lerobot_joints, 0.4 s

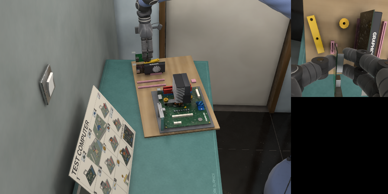R joints 119 20 -131 57 -76 46 20, 984 -266 894, -3 13 -99, -22 97 14, 6, tips 0 -15 175, 15 13 177, -15 13 178. Torso joints 423. Base. Camera 830 1217 1939, 8 -74 -67, -100 -9 -3
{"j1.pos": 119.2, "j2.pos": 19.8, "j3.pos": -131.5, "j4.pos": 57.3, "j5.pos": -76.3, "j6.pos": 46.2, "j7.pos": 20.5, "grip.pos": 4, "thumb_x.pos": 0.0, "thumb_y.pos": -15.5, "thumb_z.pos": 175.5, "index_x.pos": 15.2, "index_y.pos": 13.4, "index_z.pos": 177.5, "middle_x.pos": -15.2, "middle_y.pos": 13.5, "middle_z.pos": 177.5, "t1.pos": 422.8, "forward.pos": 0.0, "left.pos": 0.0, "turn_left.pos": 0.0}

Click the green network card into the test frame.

{"j1.pos": 123.9, "j2.pos": 14.2, "j3.pos": -134.5, "j4.pos": 57.3, "j5.pos": -75.8, "j6.pos": 52.7, "j7.pos": 24.4, "grip.pos": 0, "thumb_x.pos": 0.0, "thumb_y.pos": 9.7, "thumb_z.pos": 161.8, "index_x.pos": 15.2, "index_y.pos": -7.3, "index_z.pos": 167.6, "middle_x.pos": -15.2, "middle_y.pos": -7.5, "middle_z.pos": 168.4, "t1.pos": 422.2, "forward.pos": -0.1, "left.pos": -0.1, "turn_left.pos": 0.0}
